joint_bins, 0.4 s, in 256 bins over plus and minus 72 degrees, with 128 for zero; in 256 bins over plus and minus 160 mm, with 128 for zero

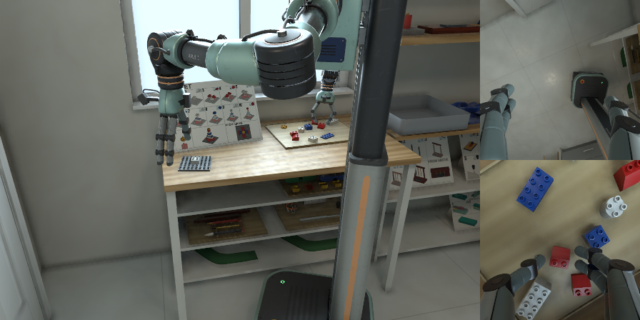R joints -48 61 48 123 -48 -73, 46 -676 48, 6 18 -98, 100 -1 6, 42, tips 0 -30 146, 12 29 147, -12 29 147. L joints -8 79 126 77 -90 125, 367 395 336, 0 0 -100, 0 -100 0, 126, tips 0 75 145, 12 -74 147, -12 -74 147. Torso joints 853. Base. Camera 14 1215 717, 21 -88 -43, -97 -23 -1

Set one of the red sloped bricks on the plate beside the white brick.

136 124 122 121 125 127 39 128 133 127 128 123 127 128 123 127 128 128 128 128 128 128 255 128 128 128 128 128 128 128 128 128 128 128 128 128
